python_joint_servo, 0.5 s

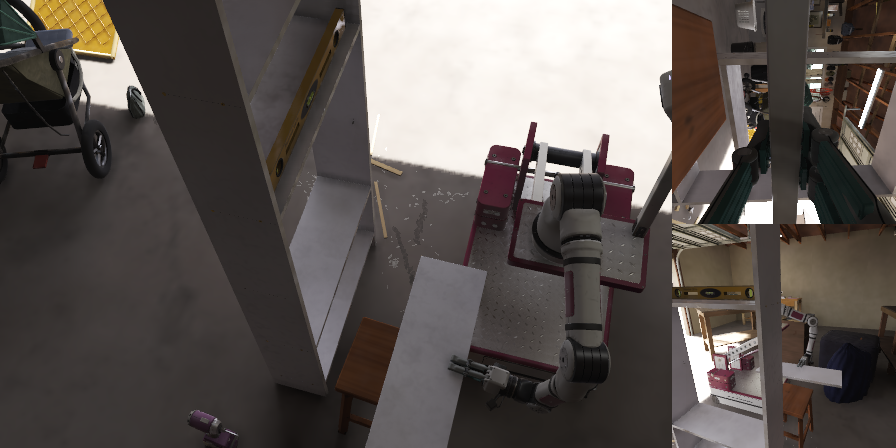R joints -14 103 -7 87 -70 82 -81, 614 -206 605, -10 -99 4, -1 4 100, 19. Torso joints 374. Camera 1365 -167 2494, -50 -23 -84, -29 95 -8
arm.servo_j([-0.238, 1.806, -0.116, 1.526, -1.217, 1.437, -1.415])
arm.gripper.move(0.019)
torso.move(0.374)

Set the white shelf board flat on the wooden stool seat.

arm.servo_j([-0.287, 1.830, -0.137, 1.584, -1.168, 1.418, -1.356])
arm.gripper.move(0.001)
torso.move(0.318)
